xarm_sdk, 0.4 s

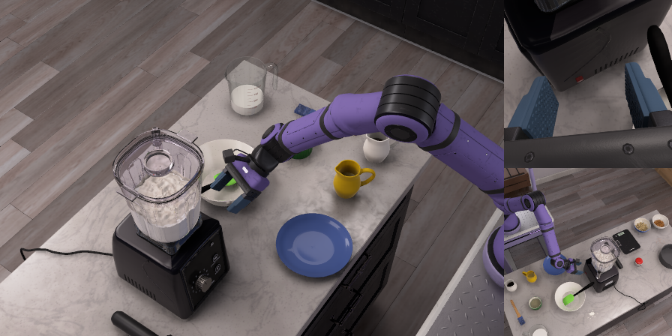R 886 247 195, 33 73 -60, 93 -35 8, 66. Camera 209 1045 1574, 38 -51 -77, -81 -59 -1
arm.set_servo_cartesian([885.9, 246.7, 195.4, 172.2, -53.0, 75.8])
arm.set_gripper_position(600)

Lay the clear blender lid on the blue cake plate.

arm.set_servo_cartesian([912.6, 248.1, 290.7, 176.8, -55.0, 82.5])
arm.set_gripper_position(650)
